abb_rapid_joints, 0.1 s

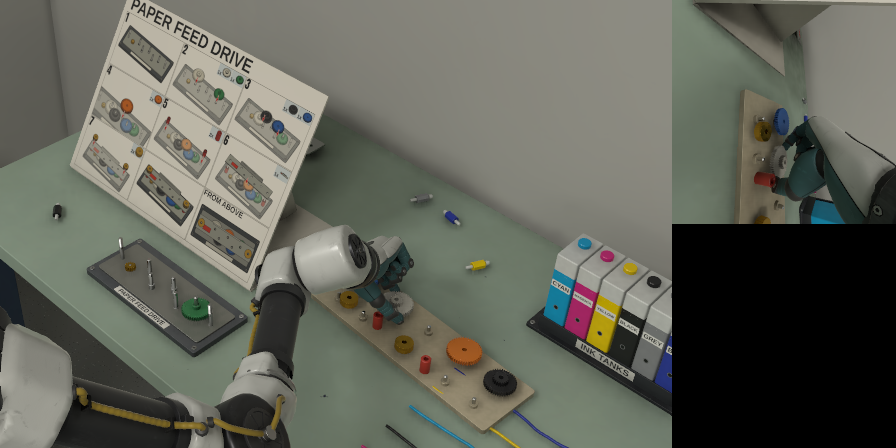R joints 15 43 72 11 -48 -6, 483 -648 22, -3 -55 -84, 99 -10 2, 27, tips 13 17 124, 15 73 126, 7 43 67, -10 40 60, -21 40 54. Torso joints 348. Base. Camera -583 -401 1042, 77 -11 -63, -11 -99 5
MoveAbsJ [14.9,42.6,72.2,11.5,-48.0,-5.5], vmax, fine, tool0;
g_MoveTo 26.6;
Set_thumb [13.3,16.7,124.4];
Set_index [14.8,73.4,125.5];
Set_middle [6.5,43.3,67.0];
Set_ring [-9.5,39.9,59.6];
Set_little [-21.1,39.9,53.8];
Set_torso [348.1];
Set_base [0.0,0.0,0.0];

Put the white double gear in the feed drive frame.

MoveAbsJ [14.7,42.9,72.3,11.7,-48.0,-5.4], vmax, fine, tool0;
g_MoveTo 11.9;
Set_thumb [15.5,28.4,123.1];
Set_index [16.2,61.0,123.4];
Set_middle [6.5,43.3,64.5];
Set_ring [-9.5,40.9,57.2];
Set_little [-21.0,40.8,52.3];
Set_base [0.2,0.1,0.0];
